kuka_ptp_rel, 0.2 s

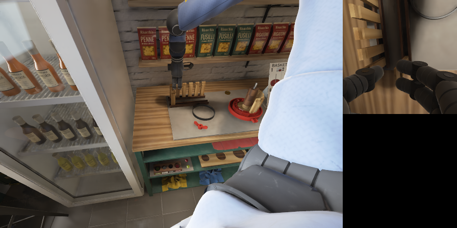R joints -31 136 17 116 -54 10 -1, 708 -499 191, 19 -16 -97, -79 57 -24, 19, tips 0 -38 177, 15 3 174, -15 4 173. Torso joints 617. Base. Camera 123 -54 638, 60 -42 -68, -57 -82 0

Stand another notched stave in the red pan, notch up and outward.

PTP_REL {A1 -2.32, A2 0.33, A3 0.25, A4 0.09, A5 2.46, A6 -1.61, A7 -4.32}
